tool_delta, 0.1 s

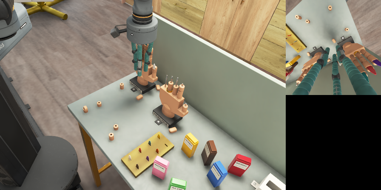R 13 514 647, 1 100 0, -78 1 62, 27. Base. Camera 682, 3 71 70, 100 -4 0

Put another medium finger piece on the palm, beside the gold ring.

R499545526499500510500 B500500500
